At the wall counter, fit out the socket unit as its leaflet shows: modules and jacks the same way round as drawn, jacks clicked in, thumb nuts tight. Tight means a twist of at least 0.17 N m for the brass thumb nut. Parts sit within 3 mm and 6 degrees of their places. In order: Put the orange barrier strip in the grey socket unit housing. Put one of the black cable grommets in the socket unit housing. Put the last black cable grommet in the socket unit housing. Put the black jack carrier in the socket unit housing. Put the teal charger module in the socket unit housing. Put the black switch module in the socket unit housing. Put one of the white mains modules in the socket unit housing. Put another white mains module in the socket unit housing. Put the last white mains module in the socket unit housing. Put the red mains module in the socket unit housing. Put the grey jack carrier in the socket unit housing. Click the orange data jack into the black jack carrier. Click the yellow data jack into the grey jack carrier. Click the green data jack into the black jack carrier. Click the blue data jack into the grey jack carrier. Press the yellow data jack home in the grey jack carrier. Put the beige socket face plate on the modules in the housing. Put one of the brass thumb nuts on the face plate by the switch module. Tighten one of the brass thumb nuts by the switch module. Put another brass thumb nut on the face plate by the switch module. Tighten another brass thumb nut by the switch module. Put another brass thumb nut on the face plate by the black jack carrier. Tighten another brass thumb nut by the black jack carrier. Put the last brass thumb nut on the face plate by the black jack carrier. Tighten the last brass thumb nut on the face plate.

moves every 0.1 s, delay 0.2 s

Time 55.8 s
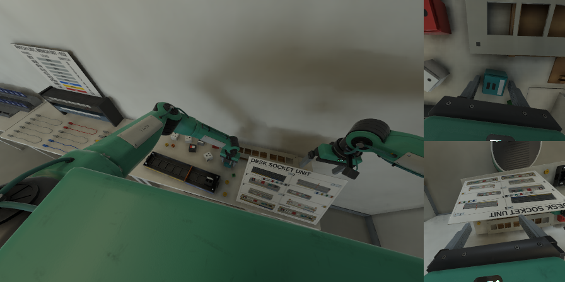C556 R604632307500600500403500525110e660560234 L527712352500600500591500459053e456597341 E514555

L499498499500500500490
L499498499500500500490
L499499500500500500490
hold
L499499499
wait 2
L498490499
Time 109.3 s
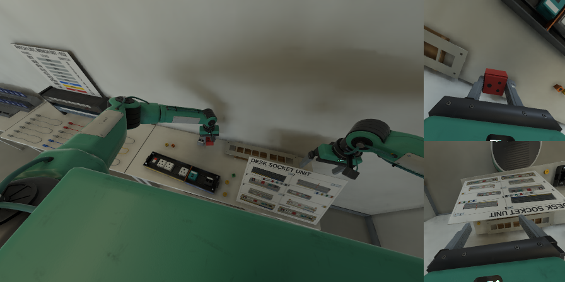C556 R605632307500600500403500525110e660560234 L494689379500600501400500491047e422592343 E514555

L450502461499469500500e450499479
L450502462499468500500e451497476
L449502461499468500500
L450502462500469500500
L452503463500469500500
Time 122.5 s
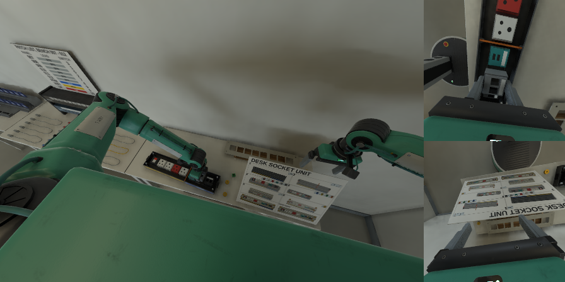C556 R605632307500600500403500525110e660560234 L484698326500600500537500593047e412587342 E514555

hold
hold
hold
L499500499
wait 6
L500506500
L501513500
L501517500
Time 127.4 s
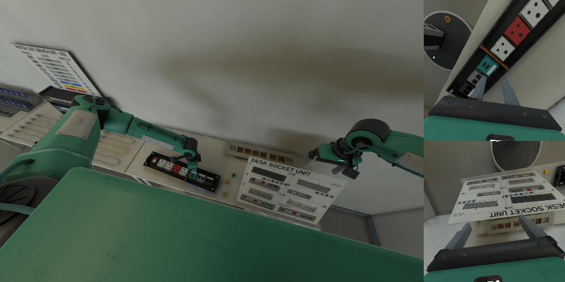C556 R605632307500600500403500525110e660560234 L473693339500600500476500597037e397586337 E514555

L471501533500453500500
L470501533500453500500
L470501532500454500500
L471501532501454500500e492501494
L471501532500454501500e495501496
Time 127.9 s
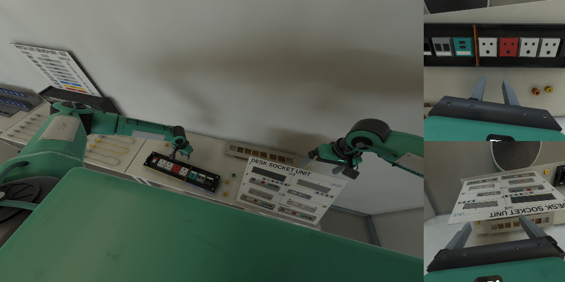C556 R605632307500600500403500525110e660560234 L458694357500600499410501544037e386587330 E514555

L472501533500454500500e497502497
L471501533500454500500e499503498
L470501533500453500500e500504498
L472503530500456501500e503507499
L478511524501465501500e508510502
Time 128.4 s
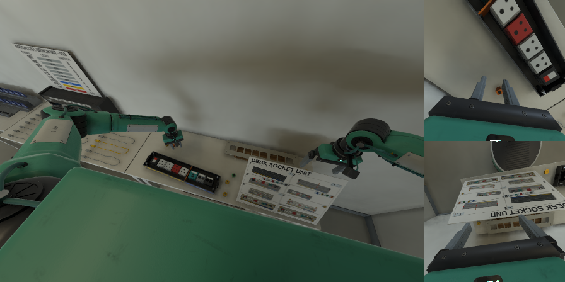C556 R605632307500600500403500525110e660560234 L443695375500600499408500461037e382587327 E514555

L486518516501477500500e511512503
L494517507501489500500
L498511502
L500505499
hold
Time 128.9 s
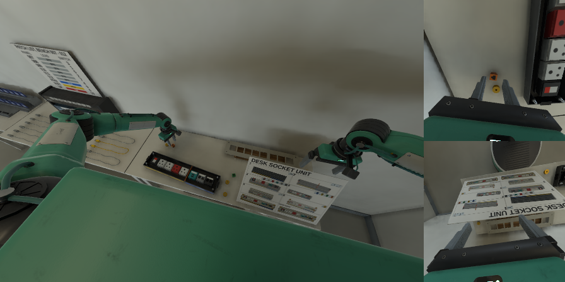C556 R605632307500600500403500525110e661560234 L433702386500600500442500419037e385592327 E514555

L499499499500500500500
hold
L500499499
hold
hold
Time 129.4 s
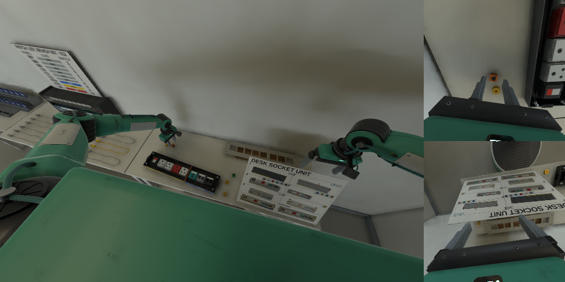C556 R605632307500600500403500525110e661560234 L433703386500600500442500418037e386593327 E514555

hold
L501498499
hold
L500499499
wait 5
L499505500
L497511502
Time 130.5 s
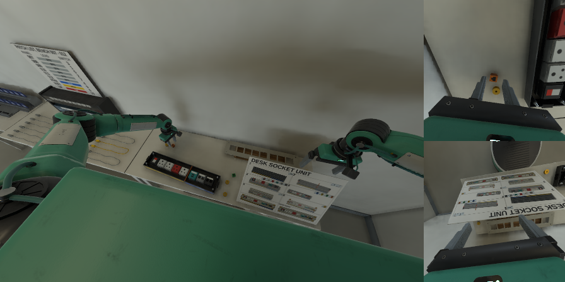C556 R605632307500600500403500525110e661560234 L433703386500600500442500418037e386593327 E514555

L497516502
L497517502
L499514500
L499508500
hold
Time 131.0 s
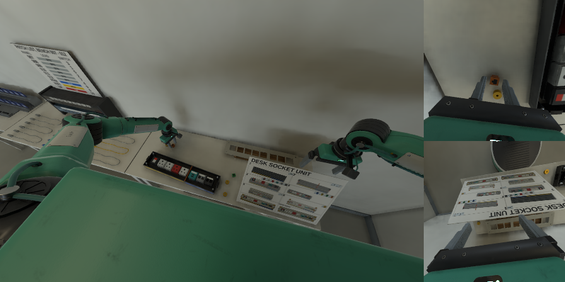C556 R605632307500600500403500525110e661560234 L432710387500600500442500418037e389597327 E514555

hold
L500499499500500500463
hold
hold
hold
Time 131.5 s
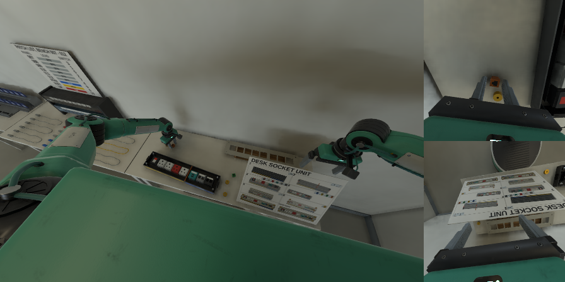C556 R605632307500600500403500525110e661560234 L432712387500600500442500418024e390598327 E514555

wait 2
L499490498
L499479498
L500462499e485478501
L502450497500502500500e481471500
L511453487500515500500e483474499
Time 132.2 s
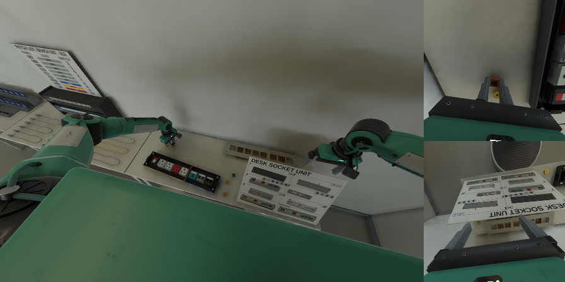C556 R605632307500600500403500525110e660560234 L432708387500600500442500418020e388596327 E514555

L523468476500529500500
L532483468500539500500
L536495464500543500500
L537500463499545500500e509499507
L536501463499545500500e513500510
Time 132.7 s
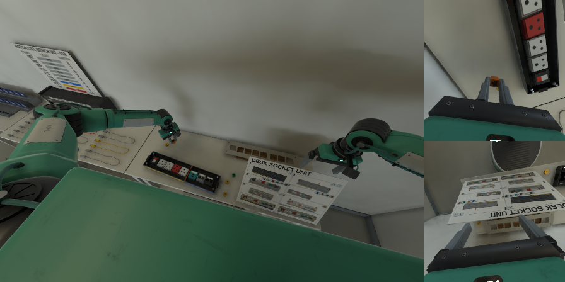C556 R605632307500600500403500525110e661560234 L440689379500600501417500444020e381585326 E514555

L536501464500545500500e515502510
L535501463500545500500e516503510
L536500463500545500500e519503512
L536501462500545500500e523503514
L536501463500545500500
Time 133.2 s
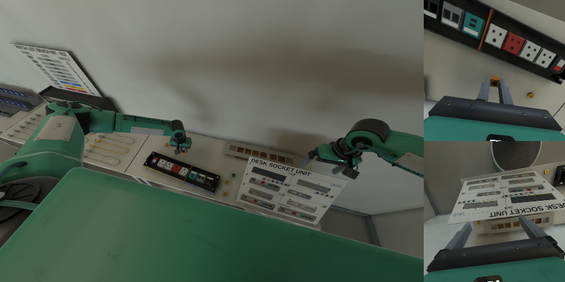C556 R605632307500600500403500525110e660560234 L460690360500600500403500525020e386586330 E514555

L536501463500544500500
L536501463499545500500
L536500463499545500500e536502516
L536500463500545500500e540500517
L536501463500544499500e543501515
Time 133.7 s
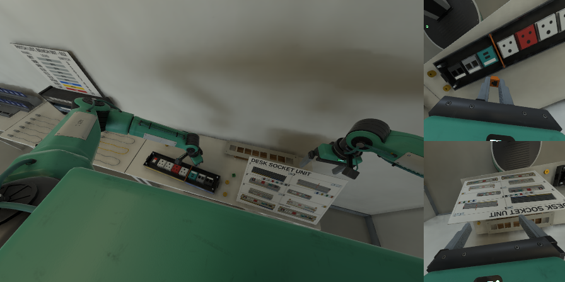C556 R605632307500600500403500525110e660560234 L479691340500600500453500589020e400588337 E514555

L531502467500540500500
L525503473500533500500
L516507482500521500500
L507511490500511499500
L502511496
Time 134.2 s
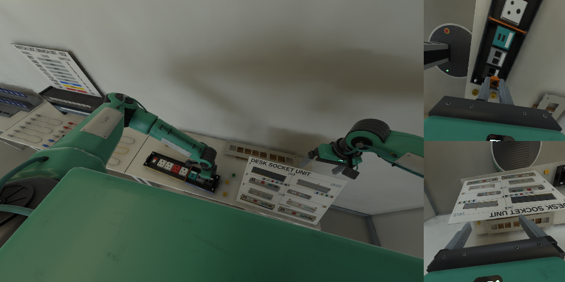C556 R605632307500600500403500525110e660560234 L496692323499600500527500596020e420589344 E514555

L500509499500501500500
hold
L499501499
hold
hold
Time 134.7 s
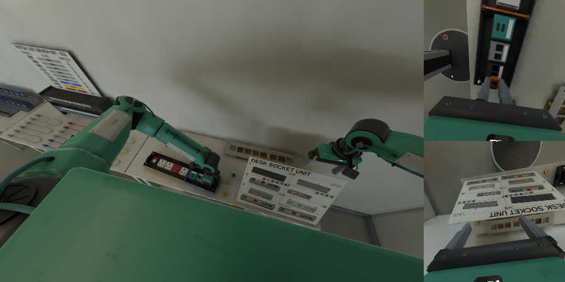C556 R605632307500600500403500525110e660560234 L499697320500600500537500593020e425592344 E514555

hold
hold
L498500499
L498500500
hold
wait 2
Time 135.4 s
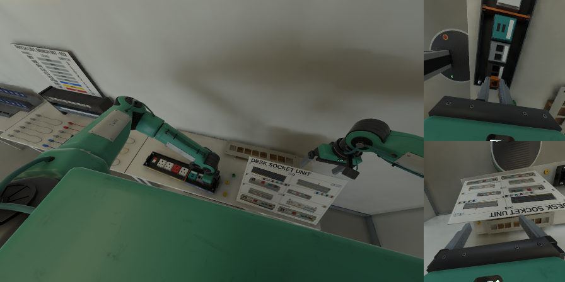C556 R605632307500600500403500525110e660560234 L498698321499600500536500593020e424592344 E514555

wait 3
L498506499
L498512498501501500500
L498513498
L499508499501500500500
L499504500
hold
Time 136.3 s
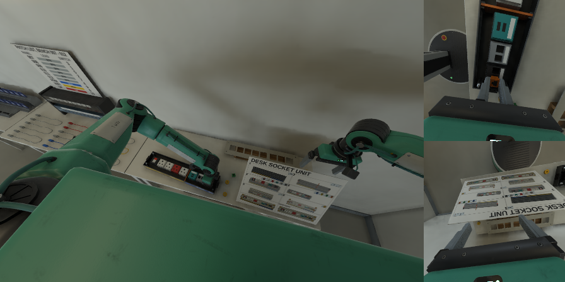C556 R605632307500600500403500525110e660560234 L498701320499600501537499593020e425595343 E514555

hold
hold
L499503499
L499506499e504502500
L499508499e505503500
L500508500
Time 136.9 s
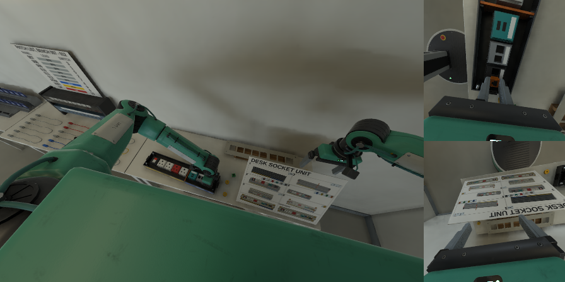C556 R605632307500600500403500525110e660560234 L498703320499600501537499593020e425596342 E514555

L499507499
L499509499
hold
hold
hold
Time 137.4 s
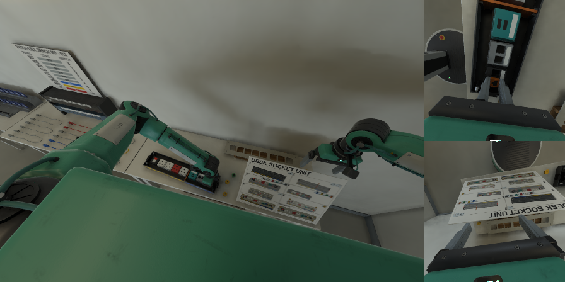C556 R605632308500600500403500525110e660560235 L499705321499600502537499593020e427596343 E514555

hold
L498506499
L498503499
L498502499
L499500499500500500510
L499500499500500500509
hold
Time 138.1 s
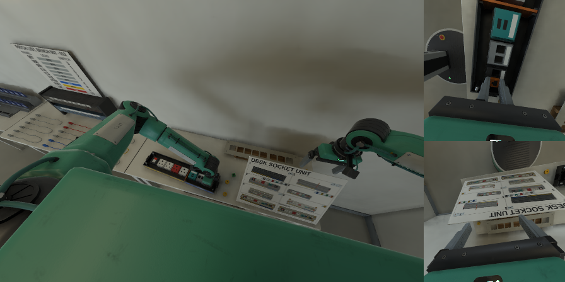C556 R605632307500600500403500525110e660560234 L498705321499600502537499593020e426596343 E514555

hold
hold
hold
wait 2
L499492500
L498482500
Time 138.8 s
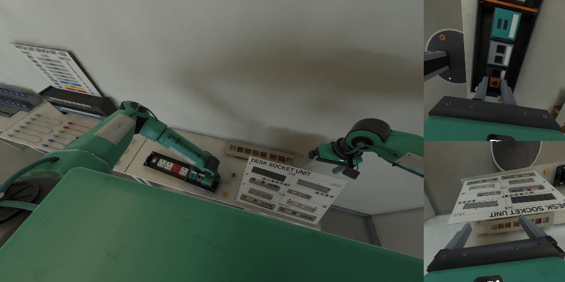C556 R605632307500600500403500525110e660560234 L498705320499600501537499593029e426596342 E514555

L494469501
L486461504e481471507
L471463511
L457470516
L450474518499500500500
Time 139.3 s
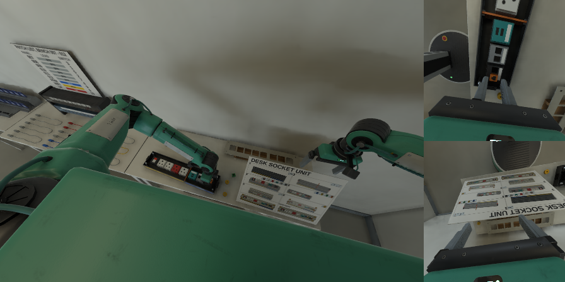C556 R605632307500600500403500525110e660560234 L496693321499600502537499593029e421589344 E514555

L449474519e449467488
L451474519e448472482
L450474519500500500500e443480473
L450474518
L450474518
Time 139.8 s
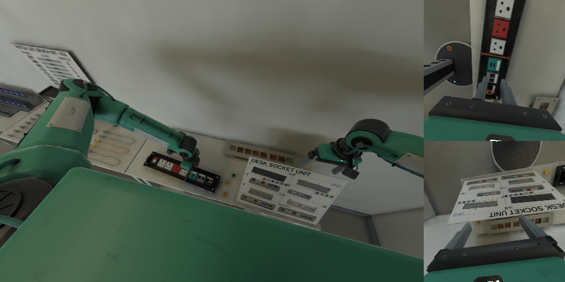C556 R605632307500600500403500525110e660560234 L472679331500600501537499593029e395573339 E514555

L450474520
L452475518499500500500
L460479515
L469483512e477496474
L481490507e487501484
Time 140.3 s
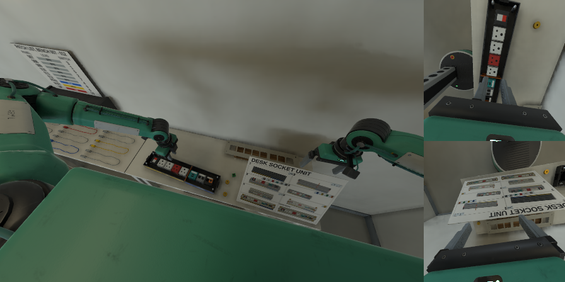C556 R605632307500600500403500525110e661560234 L446665342500600500537500593029e369561321 E514555

L490495503
L497498501
hold
hold
hold
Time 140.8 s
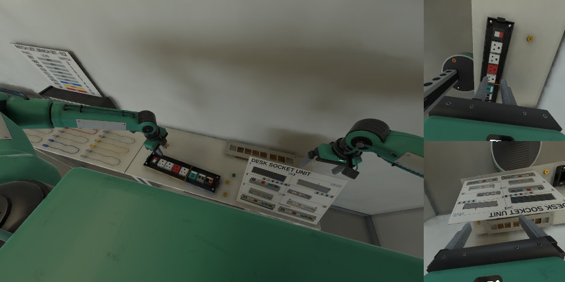C556 R605632307500600500403500525110e661560234 L437660346500600500537500593029e362561313 E514555

hold
hold
L500499499
L501499499
hold
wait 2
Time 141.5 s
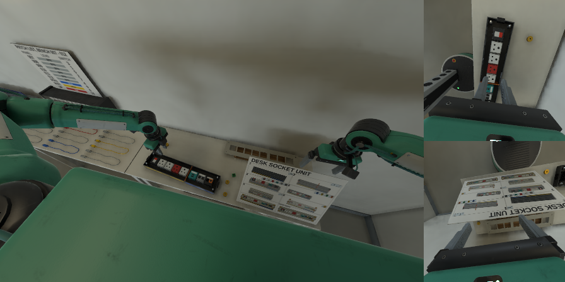C556 R605632307500600500403500525110e661560234 L437660346500600500537500593029e362561313 E514555

B499498504
B498491514
B496481528
B493471542
B491463554
B491456563
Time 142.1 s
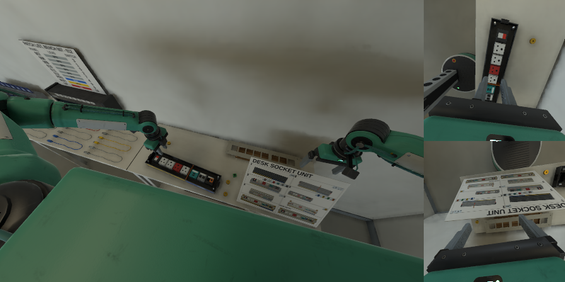C556 R605632307500600500403500525110e662560233 L438660345500600500537500593029e363561313 E514555

B491452570
B490450574
B490450575
B491452571
B491456565
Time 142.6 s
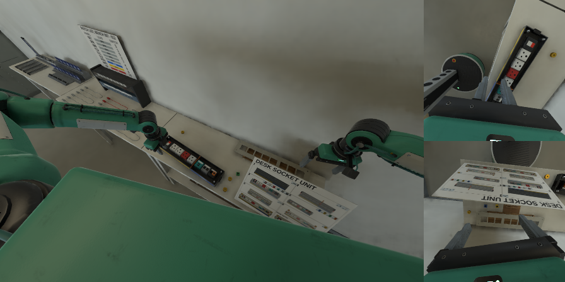C556 R605632308500600500403500525110e661560235 L437660346500600500537500593029e362561314 E514555

B492463554
B493471543
B496481529
B498491514
hold
